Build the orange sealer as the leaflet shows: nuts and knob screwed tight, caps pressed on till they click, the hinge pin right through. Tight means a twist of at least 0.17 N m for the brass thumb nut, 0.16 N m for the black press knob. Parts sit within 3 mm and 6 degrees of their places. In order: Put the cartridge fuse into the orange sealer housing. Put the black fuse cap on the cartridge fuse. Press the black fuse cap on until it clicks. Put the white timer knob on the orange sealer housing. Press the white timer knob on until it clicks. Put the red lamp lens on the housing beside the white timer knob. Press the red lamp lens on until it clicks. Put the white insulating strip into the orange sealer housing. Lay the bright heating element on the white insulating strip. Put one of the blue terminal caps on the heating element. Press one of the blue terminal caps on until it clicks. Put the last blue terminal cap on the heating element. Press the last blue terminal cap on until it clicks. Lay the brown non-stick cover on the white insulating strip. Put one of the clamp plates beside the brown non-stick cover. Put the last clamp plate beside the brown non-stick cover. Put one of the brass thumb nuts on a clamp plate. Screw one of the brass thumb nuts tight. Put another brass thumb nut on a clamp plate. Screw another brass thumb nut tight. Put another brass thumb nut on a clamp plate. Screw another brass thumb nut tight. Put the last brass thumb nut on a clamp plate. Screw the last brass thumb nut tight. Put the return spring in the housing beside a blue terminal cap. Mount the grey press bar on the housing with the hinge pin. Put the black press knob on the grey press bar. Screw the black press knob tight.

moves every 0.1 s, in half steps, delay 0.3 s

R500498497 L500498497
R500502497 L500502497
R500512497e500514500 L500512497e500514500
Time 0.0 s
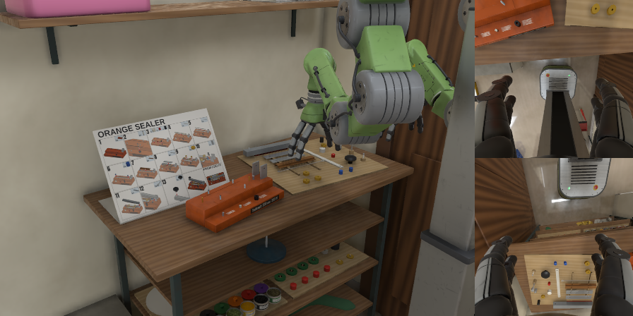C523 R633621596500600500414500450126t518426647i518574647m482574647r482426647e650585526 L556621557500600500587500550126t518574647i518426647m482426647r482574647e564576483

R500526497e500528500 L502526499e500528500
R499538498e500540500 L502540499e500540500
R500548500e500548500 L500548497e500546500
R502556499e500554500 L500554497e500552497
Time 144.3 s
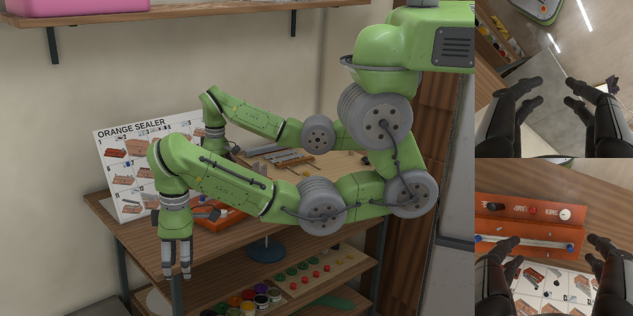C523 R484645559499600500443500418103t518440647i518559647m482561647r482440647e556604544 L468642443500600500503500400035t518525647i518475647m482475647r482525647e540606445

R600494587500454497500t500507500i500488494m500489496r500512494
R600504587500452497500t500508500i500488489m500488491r500512488
R601514586500454497500t500509499i500488487m500487485r500512487
R600522584502456499500t500509495i500489490m500489488r500511490
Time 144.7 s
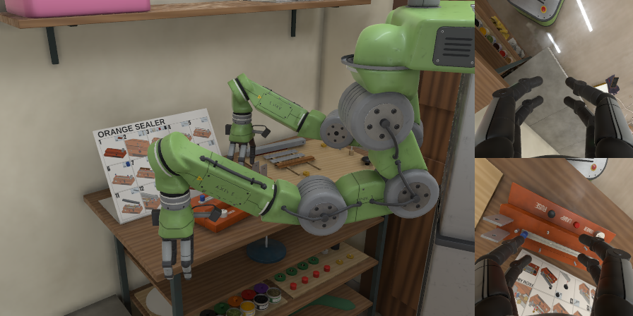C523 R504641577499600500472499404082t518447647i518545645m482547646r482456645e571601548 L468642443500600500503500400035t518525647i518475647m482475647r482525647e540606445

R588530576503460498500t500509491i500490494m500490492r500510495
R569536558503466498500t500509488i500491498m500490497r500509498
R544530536500478497500t500511488i500494499m500494499r500506499
R522516515t500510493i500496500m500495500r500504500
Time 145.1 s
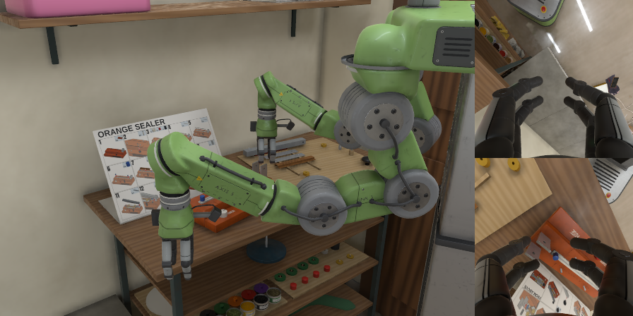C523 R524644594499600499504499400055t518458644i518530632m482531632r482470632e583602550 L468642444500600500502500400035t518525647i518475647m482475647r482525647e540606445

R507504505502498499500t500508496i500498500m500497500r500502500
R502500499t500506499
Rt500505500
Rt500505500
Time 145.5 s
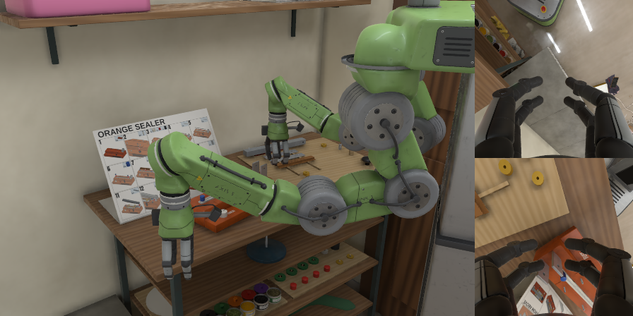C523 R532649601500600499517499402035t518471631i518523631m482523631r482478631e587604551 L468642444500600500502500400035t518525647i518475647m482475647r482525647e540606445

Rt500503500
hold
hold
hold
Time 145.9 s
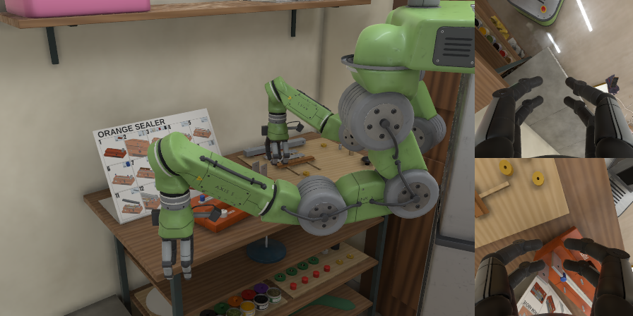C523 R532649601500600500518500402028t518478631i518522631m482522630r482478631e587605550 L468642444500600500502500400035t518525647i518475647m482475647r482525647e540606445

R502498499 B499492500
B497479501
B494465502
B492454502
B490446502
B490443503
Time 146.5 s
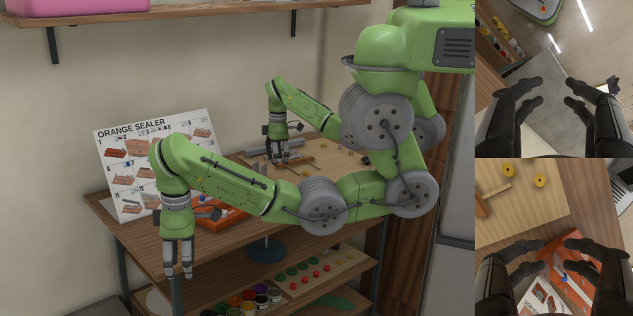C523 R533649602501600501518501402028t518478631i518522631m482521630r482478631e589605553 L469642445500600500503500400035t518525647i518475647m482475647r482525647e542606448

B491445503
B492451502
B494462502
B496476501
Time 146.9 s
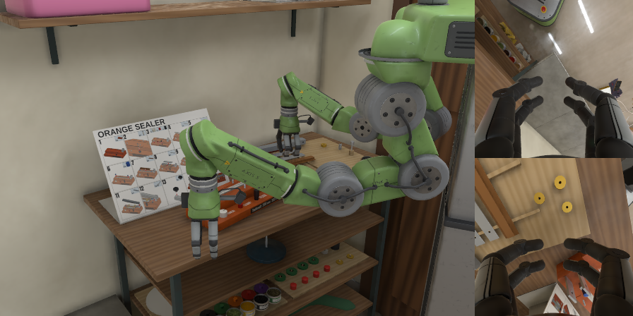C523 R545650622500600500518500402028t518478631i518522631m482521630r482478631e600605571 L483641464500600499503499400035t518525647i518475647m482475647r482525647e554606466

hold
hold
hold
hold
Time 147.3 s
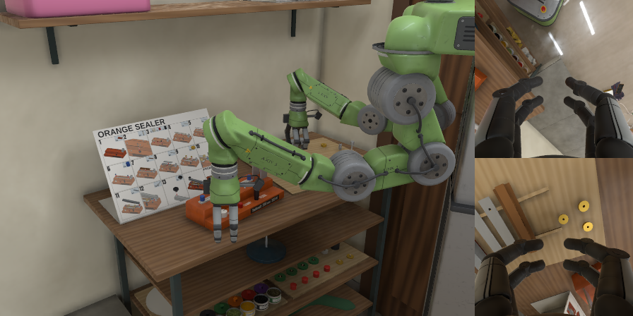C523 R553650636500600499519499402028t518478631i518522631m482521630r482478631e609605585 L492641478500600499504499400035t518525647i518475647m482475647r482525647e563606479

hold
hold
hold
hold
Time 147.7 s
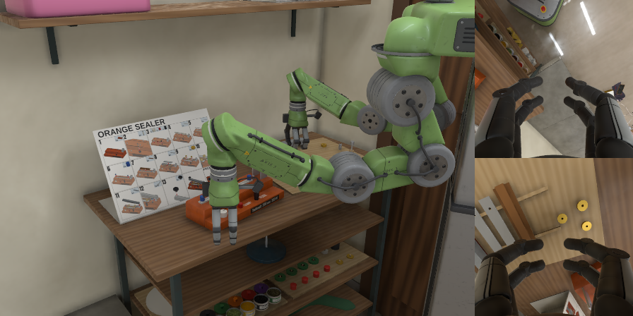C523 R553649634500600500519500402028t518478631i518522631m482521630r482478631e609605585 L491642476500600500504500400035t518525647i518475647m482475647r482525647e563606479

hold
R501500502500498500500
R509514531500488500500
R517532563500476500500
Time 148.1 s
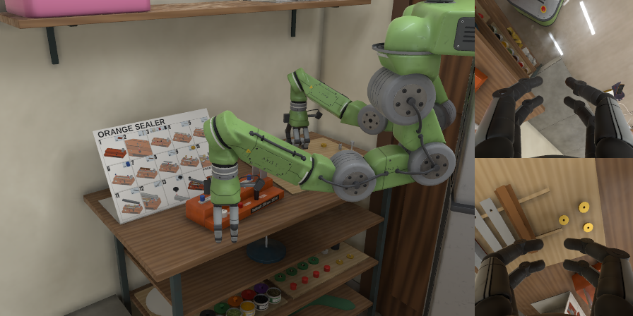C523 R553649635500600500519500402028t518478631i518522631m482521630r482478631e609605585 L492641477500600500504500400035t518525647i518475647m482475647r482525647e563606480

R524550588500468500500
R524558598501464502500
R520558583501468502500
R516552559501476502500
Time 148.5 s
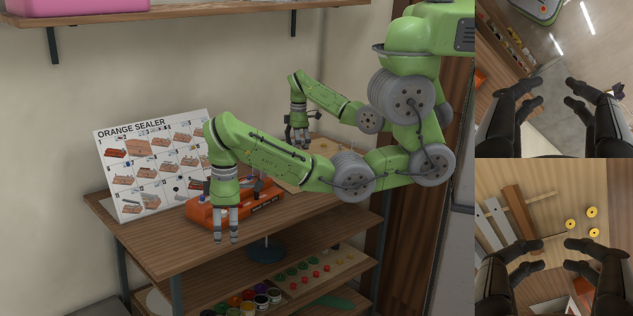C523 R555652641501600500527500404027t518478631i518522631m482521630r482478631e608605588 L491642477500600500504500400035t518525647i518475647m482475647r482525647e563606480

R510532528
hold
R502498499
Re500526497
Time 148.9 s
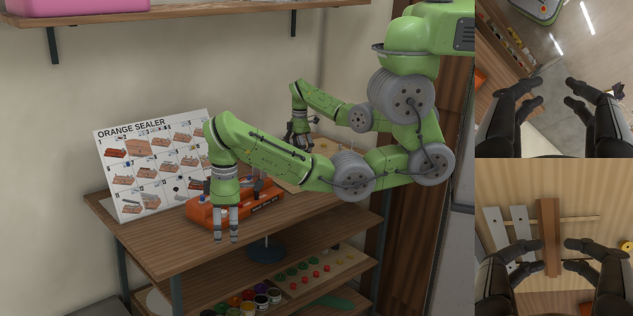C523 R558664658501600499547498412027t518478631i518522631m482521630r482478631e605608598 L491641477500600500504500400035t518525647i518475647m482475647r482525647e563606480

Re498524501 Le498498501
hold
hold
hold
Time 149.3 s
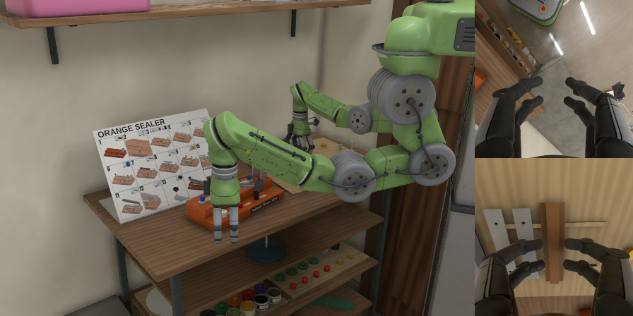C523 R559666659500600500548500413027t518478631i518522631m482521630r482478631e605610598 L491641477500600500504500400035t518525647i518475647m482475647r482525647e563606480

hold
hold
R502516499
R500530500
R502536499
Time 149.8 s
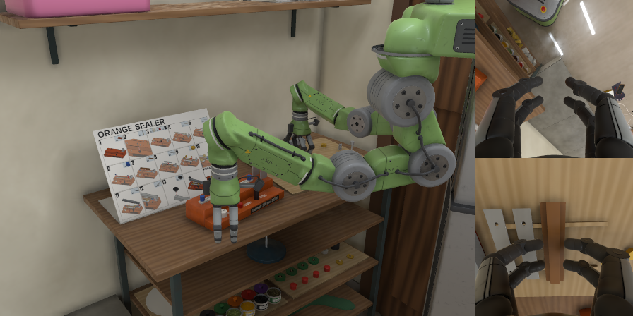C523 R559666659500600500548500413027t518478631i518522631m482521630r482478631e605612598 L491641477500600500504500400035t518525647i518475647m482475647r482525647e564606480

R502530499
R502518499
hold
hold
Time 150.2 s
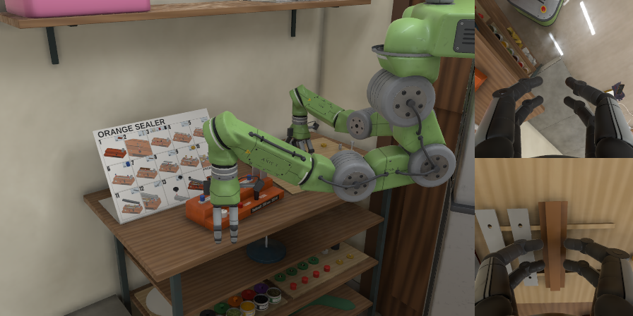C523 R559671659500600499548499413027t518478631i518522631m482521630r482478631e605614598 L491642477500600500504500400035t518525647i518475647m482475647r482525647e564606480

hold
Rt500502500i500497500m500497500r500503500
Rt500504500i500495500m500495500r500505500
Rt500504500i500495500r500505500
Rt500504500i500495500m500495500r500505500
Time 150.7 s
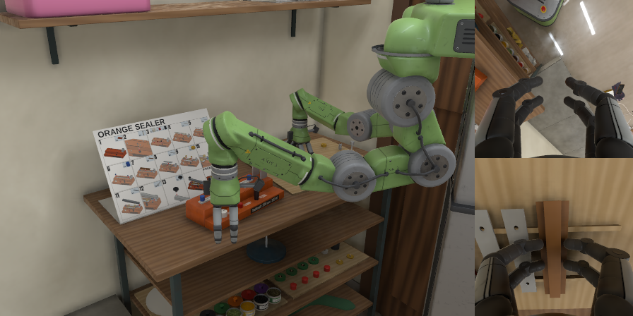C523 R559674659500600500548500413027t518478631i518522631m482521630r482478631e605615598 L491642477500600500504500400035t518525647i518475647m482475647r482525647e564606480

Rt500503500i500495500m500495500r500505500
Rt500498500i500499500m500499500r500501500
Rt500501498i500495497m500495497r500505497
Rt500504496i500491494m500491494r500510494
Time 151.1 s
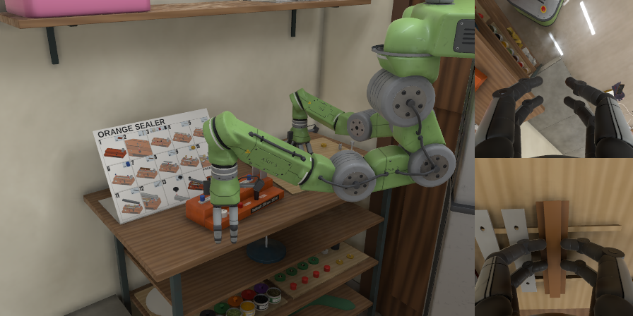C523 R559673659500600500548500413018t518483631i518517631m482517631r482483631e605615598 L491642477500600500504500400035t518525647i518475647m482475647r482525647e564606480

Rt500507496i500488493m500488493r500513493
Ri500491496m500490495r500511495
Ri500490495m500489495r500512494
hold
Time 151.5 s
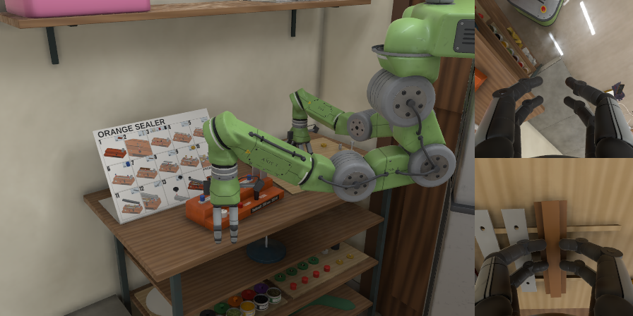C523 R559673659500600500548500413016t518483629i518515629m482515630r482484630e605615598 L491642477500600500504500400035t518525647i518475647m482475647r482525647e564606480

hold
R502480499
R502460499
R498448497
R494452489
R489454483500498500500
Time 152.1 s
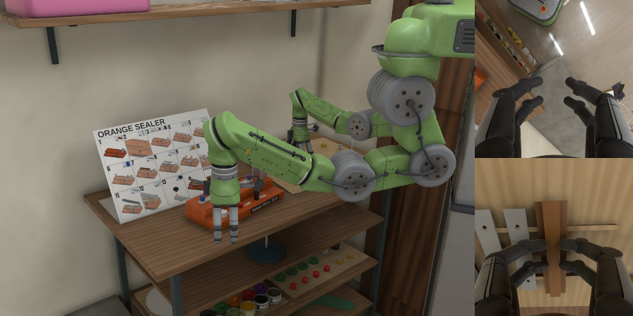C523 R559671659500600500548500413015t518483629i518515630m482515630r482484630e605615598 L491642477500600500504500400035t518525647i518475647m482475647r482525647e564606480

R483456475
R469454458500496500500
R456452441500494500500
R441448422499492498500
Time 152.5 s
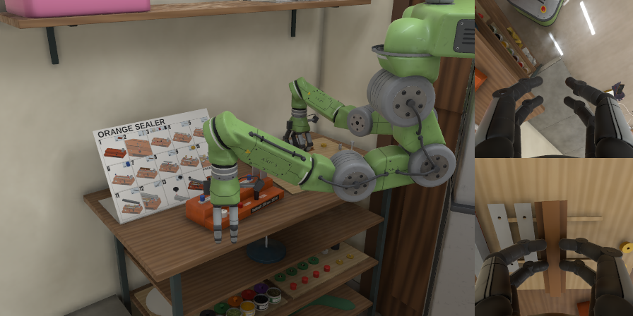C523 R557661657500600500549500413015t518483630i518515630m482515630r482484630e605611597 L491641477500600500504500400035t518525647i518475647m482475647r482525647e564606480

R431448409499490498500
R426452403498490501500
R424458402498492501500
R423466400498492501500
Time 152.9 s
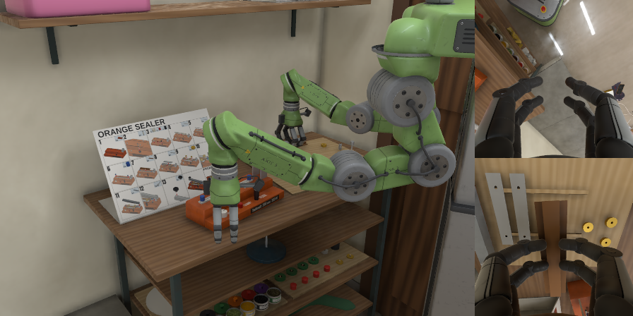C523 R546651644500600501553500415015t518483630i518515630m482515630r482484630e602607593 L491641477500600500504500400035t518525647i518475647m482475647r482525647e564606480

R422474399497490500500
R422482399498490501500
R422490399498490501500
R421498397498490501500
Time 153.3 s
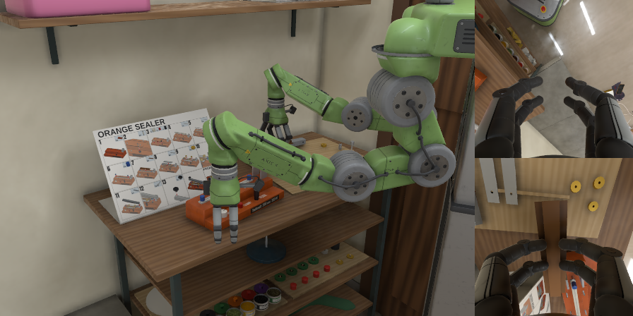C523 R530643623500600501558501419016t518483630i518515630m482515630r482484630e596603588 L491642477500600500504500400035t518525647i518475647m482475647r482525647e564606480

R421504397498490501500
R422514399498490501500e442500469 Le497498500
R423524400500490503500
R424534402500490503500
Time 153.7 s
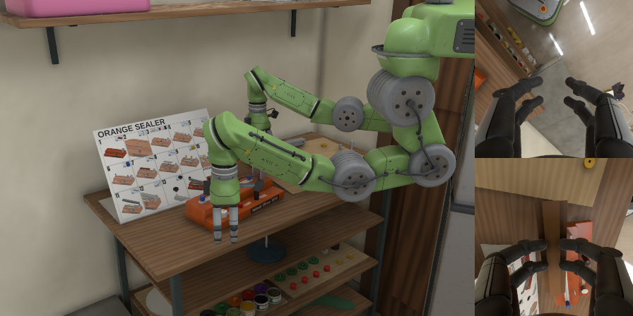C523 R513642602501600501564500423016t518483630i518515630m482515630r482484630e586601583 L491642477500600500504500400035t518525647i518475647m482475647r482525647e564606480

R429542411498490504500
R451554439498496504500
R478562469
R497544492498502504500i500490496m500489494r500513493
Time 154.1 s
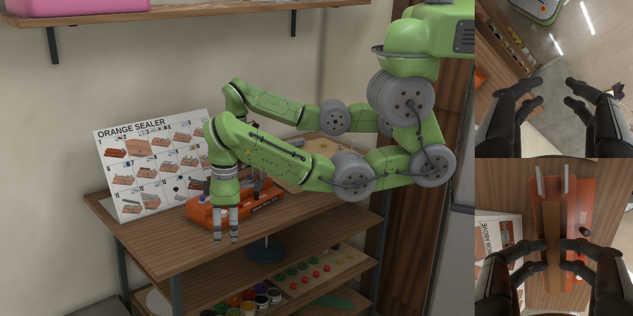C523 R497648581502600501570500428016t518483630i518515630m482515630r482484630e573601576 L491642477500600500504500400035t518525647i518475647m482475647r482525647e564606480

hold
hold
hold
hold
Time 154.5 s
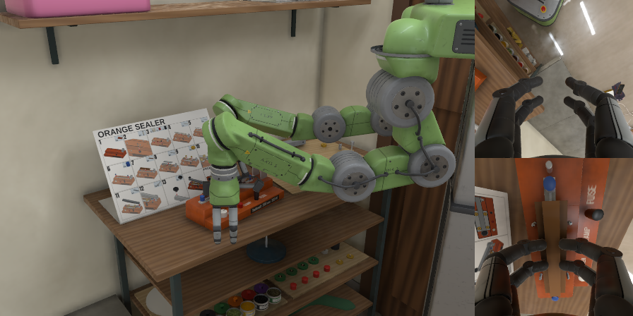C523 R492657575500600500570500429016t518483630i518515630m482515630r482484630e568606573 L491642477500600500504500400035t518525647i518475647m482475647r482525647e564606480

R501500502
R502500503
R501500504
hold
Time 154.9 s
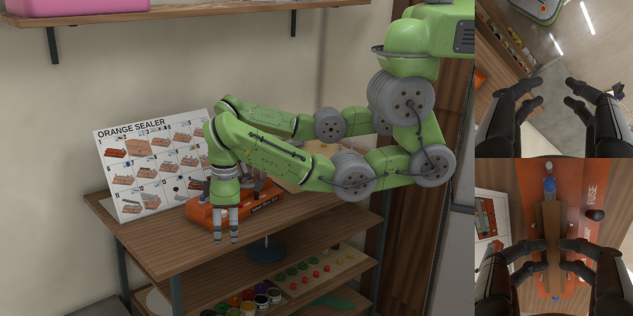C523 R492657575500600500570500429015t518483630i518515630m482515630r482484630e569606573 L491642477500600500504500400035t518525647i518475647m482475647r482525647e564606480

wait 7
R504496499
hold
hold
hold
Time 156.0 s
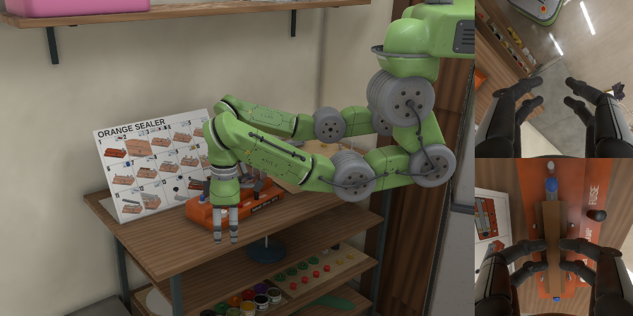C523 R492658575500600500570500429015t518483630i518515630m482515630r482484630e569606573 L491642477500600500504500400035t518525647i518475647m482475647r482525647e564606480

R503500500
R504500499
R504502499
R504502499
R503504500
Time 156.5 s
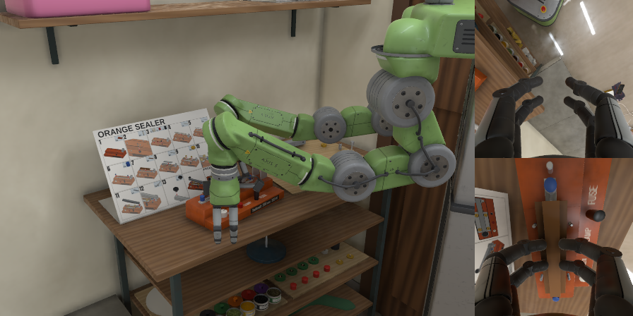C523 R492658575500600500570500429015t518483630i518515630m482515630r482484630e569606573 L491642477500600500504500400035t518525647i518475647m482475647r482525647e564606480

R503504500
R503504500
R503506500
R503508500
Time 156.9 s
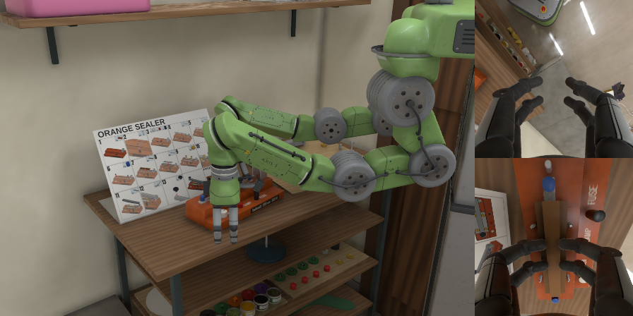C523 R492659575500600500570500429015t518483630i518515630m482515630r482484630e569607573 L491642477500600500504500400035t518525647i518475647m482475647r482525647e564606480

R501508502
R501508502
R503508500
R503506500
